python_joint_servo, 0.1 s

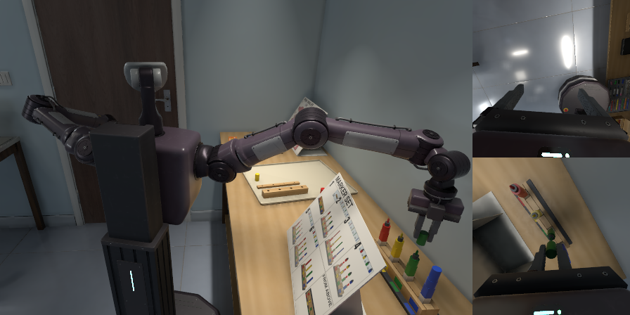R joints 17 127 -95 45 -53 75 -129, -47 -804 203, 0 0 -100, -29 -96 0, 21. L joints -35 116 18 114 -64 12 128, 404 380 3, 0 0 -100, 0 -100 0, 110. Torso joints 581. Base. Camera -757 -399 706, 90 14 -41, 17 -99 2
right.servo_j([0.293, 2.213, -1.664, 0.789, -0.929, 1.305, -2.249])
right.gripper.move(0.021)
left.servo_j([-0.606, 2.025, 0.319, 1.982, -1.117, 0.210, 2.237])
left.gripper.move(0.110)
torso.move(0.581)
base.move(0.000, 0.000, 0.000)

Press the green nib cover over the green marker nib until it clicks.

right.servo_j([0.323, 2.209, -1.660, 0.809, -0.932, 1.260, -2.243])
right.gripper.move(0.012)
left.servo_j([-0.607, 2.026, 0.319, 1.981, -1.117, 0.210, 2.238])
